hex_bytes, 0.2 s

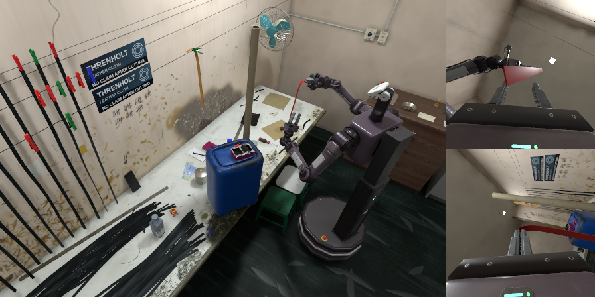R 557 967 1660, -80 -36 -48, -40 92 -1, 2. L 529 1212 1616, 31 -88 36, -81 -44 -38, 50. Base. Camera 1706, 1 69 72, 100 -1 0

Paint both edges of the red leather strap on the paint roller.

81359C7E489D80B8F0FF57FB7D786F84C73C87E8BB800800800
